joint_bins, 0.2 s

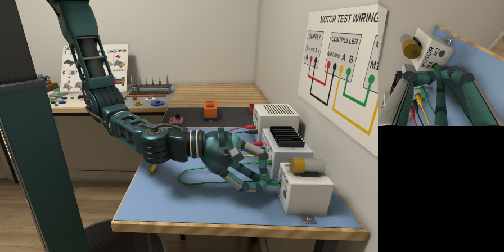R joints 94 18 72 -87 46 -91, 202 -565 44, 53 -59 -61, -40 46 -79, 0, tips 0 -8 147, 6 4 150, -7 4 150. Torso joints 641. Base. Camera -209 -781 364, 62 68 -39, 73 -69 -3

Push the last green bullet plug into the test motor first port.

127 130 126 128 127 128 66 128 128 128 128 128 128 128 128 128 128 128 128 128
